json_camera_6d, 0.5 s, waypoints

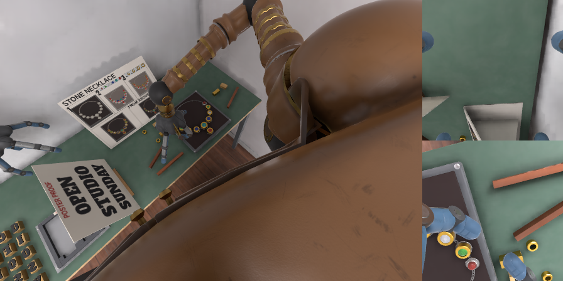R -177 -24 784, -2 49 87, -97 -22 10, 46, tips 0 -33 162, 146 0 158, 0 33 163, -144 0 159. L -761 37 684, 14 26 95, -99 -4 16, 190, tips 0 105 179, 105 0 179, 0 -105 179, -105 0 179. Base. Camera 812, 0 -40 -92
{"right": {"position": [-0.177, -0.024, 0.784], "rotation": [-0.242, 0.845, -0.476, -0.970, -0.222, 0.099], "gripper": 0.046, "thumb": [0.000, -0.033, 0.162], "index": [0.146, 0.000, 0.158], "middle": [0.000, 0.033, 0.163], "ring": [-0.144, 0.000, 0.159]}, "left": {"position": [-0.761, 0.037, 0.684], "rotation": [-0.078, 0.965, -0.251, -0.986, -0.038, 0.160], "gripper": 0.190, "thumb": [0.000, 0.105, 0.179], "index": [0.105, 0.000, 0.179], "middle": [0.000, -0.105, 0.179], "ring": [-0.105, 0.000, 0.179]}, "base": [0.000, 0.000, 0.000]}

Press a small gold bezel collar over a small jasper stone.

{"right": {"position": [-0.313, 0.089, 0.756], "rotation": [-0.239, 0.797, -0.554, -0.970, -0.225, 0.095], "gripper": 0.046, "thumb": [0.000, -0.033, 0.162], "index": [0.145, 0.000, 0.157], "middle": [0.000, 0.033, 0.163], "ring": [-0.146, 0.000, 0.157]}, "left": {"position": [-0.761, 0.037, 0.684], "rotation": [-0.078, 0.965, -0.251, -0.986, -0.039, 0.159], "gripper": 0.190, "thumb": [0.000, 0.105, 0.179], "index": [0.105, 0.000, 0.179], "middle": [0.000, -0.105, 0.179], "ring": [-0.105, 0.000, 0.179]}, "base": [0.000, 0.000, 0.000]}
